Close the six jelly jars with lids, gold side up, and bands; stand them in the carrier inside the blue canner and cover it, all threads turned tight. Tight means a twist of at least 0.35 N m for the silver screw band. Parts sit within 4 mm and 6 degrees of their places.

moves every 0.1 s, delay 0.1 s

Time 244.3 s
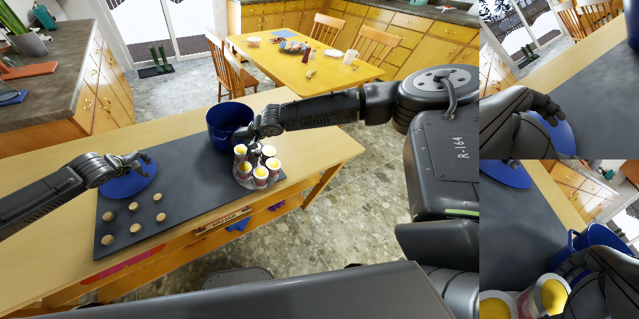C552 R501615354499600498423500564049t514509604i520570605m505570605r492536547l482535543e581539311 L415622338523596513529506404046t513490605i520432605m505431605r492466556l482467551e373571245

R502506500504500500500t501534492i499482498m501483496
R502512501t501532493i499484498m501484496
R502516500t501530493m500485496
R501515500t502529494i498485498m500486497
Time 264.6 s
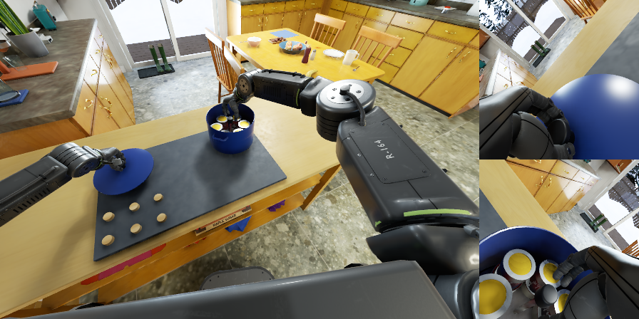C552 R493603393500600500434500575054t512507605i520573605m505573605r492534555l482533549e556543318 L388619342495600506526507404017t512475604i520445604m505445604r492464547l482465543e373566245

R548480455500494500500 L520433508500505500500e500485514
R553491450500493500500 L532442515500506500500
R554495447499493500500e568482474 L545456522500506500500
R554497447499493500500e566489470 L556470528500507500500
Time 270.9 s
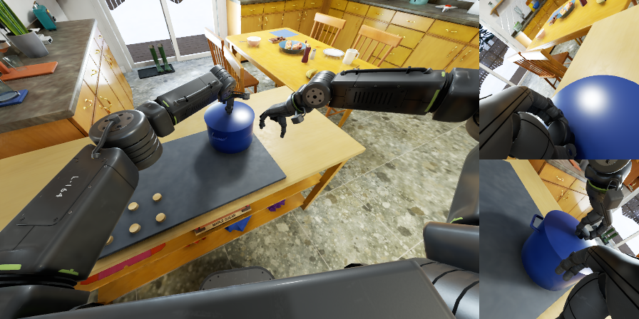C552 R528595359500600500423500564066t512499605i520578605m505578605r492534555l482533549e600532297 L489600396496600508492507401022t513477604i519443605m505442604r492464547l482465543e446556306

L499492497t499510500i500491500m500491500r500500501l500500501
L498484494t499506500i500496500m500497500
L495472483499502499500t499510500i500492500m500493500r500501505l501502505
L491464470498505499500t500511500i500490500m500490500r500501504l500501503
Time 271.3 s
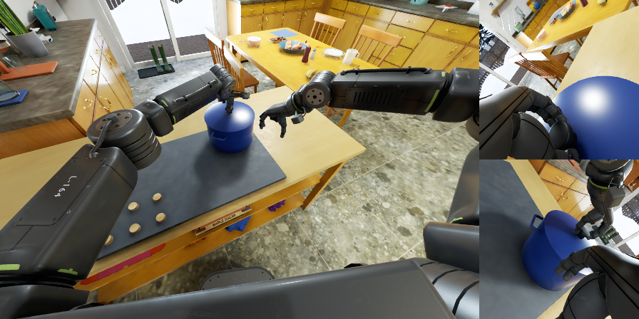C552 R528595359500600500423500564066t512499605i520578605m505578605r492534555l482533549e600532297 L489598395496600508492508401035t513484604i519437605m505436605r492465548l482465544e443554306

L487464453496508498500t500515501i501484500m500484501
L483469440495511498500m500489501r500500502l500500501
L481475434494512498500i500493500m500494500l500500501e436490484
L481479434494512498500i500499500r500500502e442483481
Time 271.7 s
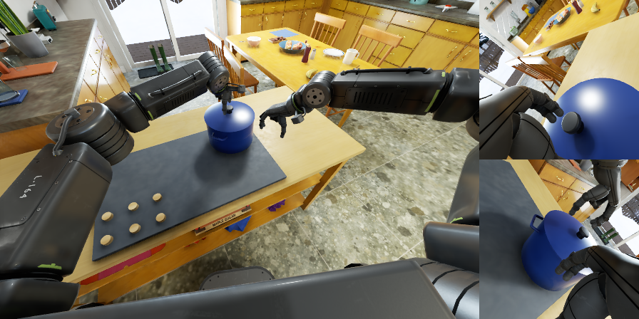C552 R528595359500600500423500564066t512499605i520578605m505578605r492534555l482533549e600532297 L486588382498600505484505401064t512499605i520421605m505422606r492466553l482467547e425551303

L484485445495509499500l500500501e455484483
L488490458r500501502l501501502e468487486
L493495474
Ll500500501
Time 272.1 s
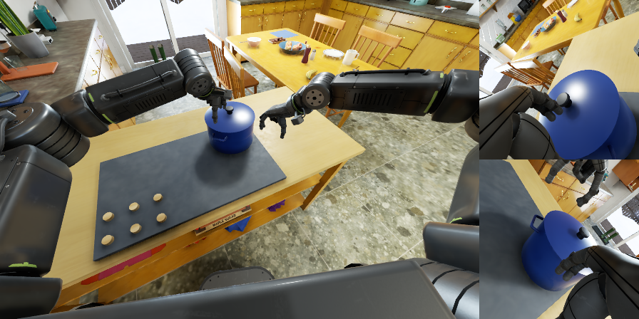C552 R528596359500600500423500564066t512499605i520578605m505578605r492534555l482533549e601533297 L481584366500600502476502403066t512500605i520421605m505422605r492466555l482467549e413547299

Ll500500501
hold
hold
hold
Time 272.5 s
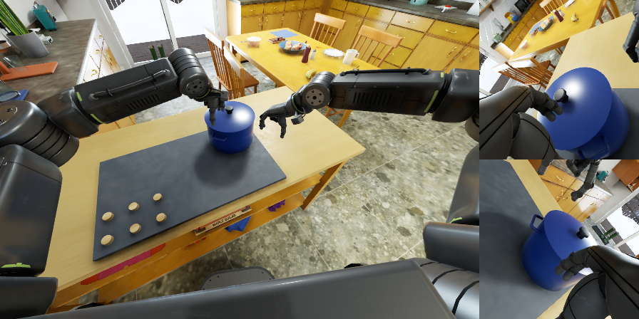C552 R528596359500600500423500564066t512499605i520578605m505578605r492534555l482533549e600532297 L481583364500600501475500403066t512500605i520421605m505422605r492467555l482467550e412546299

hold
hold
hold
hold
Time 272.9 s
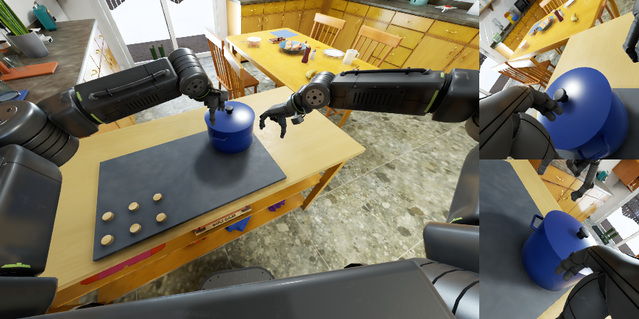C552 R528596359500600500423500564066t512499605i520578605m505578605r492534555l482533549e601532297 L481583364500600500475500403066t512500605i520421605m505422605r492467555l482467550e412546299

hold
hold
hold
hold
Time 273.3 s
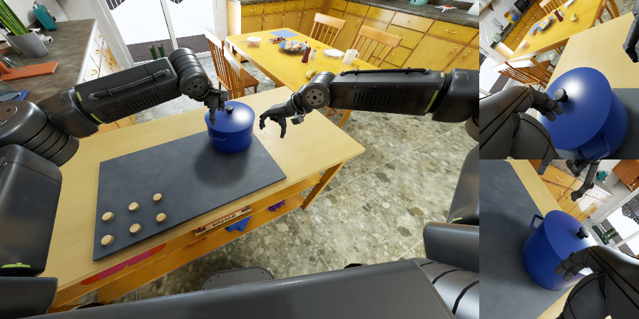C552 R528596359500600500423500564066t512499605i520578605m505578605r492534555l482533549e601532297 L481583364500600500475500403066t512500605i520421605m505422605r492467555l482467550e412546299

done
